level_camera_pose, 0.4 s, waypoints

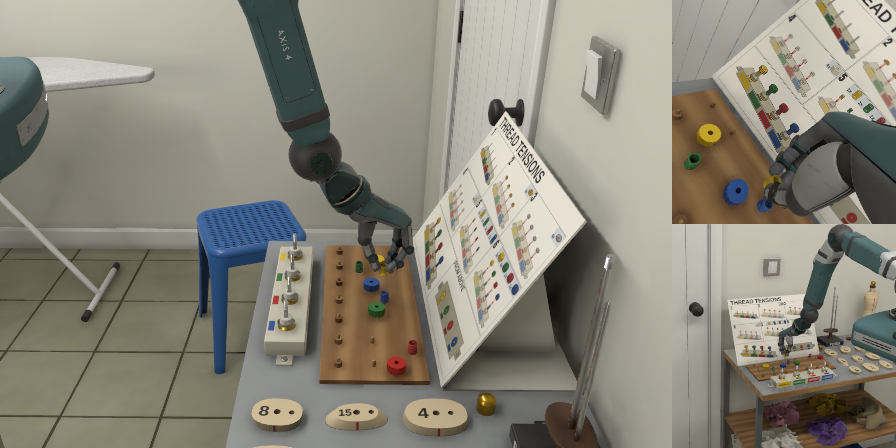R 79 544 901, 1 100 0, 97 -1 25, 6, tips 15 35 124, 21 57 126, 4 55 125. Camera 615, 0 46 89, 100 0 0
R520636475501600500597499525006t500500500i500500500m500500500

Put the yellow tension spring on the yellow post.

R500629487500600500593500537000t501506498i499495498m500498499
